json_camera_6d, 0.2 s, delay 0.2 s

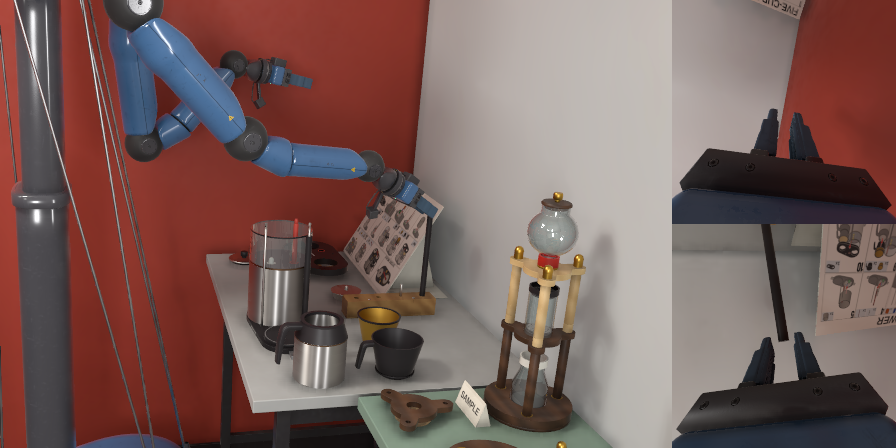R 231 -37 1992, 69 45 57, -50 -27 82, 30. L -87 -401 2224, 83 12 54, -49 -27 83, 20. Base. Camera 781, 7 -96 -28
{"right": {"position": [0.231, -0.037, 1.992], "rotation": [-0.523, 0.851, -0.041, -0.504, -0.270, 0.820], "gripper": 0.030}, "left": {"position": [-0.087, -0.401, 2.224], "rotation": [-0.246, 0.954, 0.170, -0.493, -0.274, 0.826], "gripper": 0.020}, "base": [0.000, 0.000, 0.000]}

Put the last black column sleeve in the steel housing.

{"right": {"position": [0.229, -0.020, 1.997], "rotation": [-0.523, 0.852, -0.041, -0.504, -0.270, 0.820], "gripper": 0.030}, "left": {"position": [-0.087, -0.401, 2.224], "rotation": [-0.246, 0.954, 0.171, -0.493, -0.274, 0.826], "gripper": 0.020}, "base": [0.000, 0.000, 0.000]}
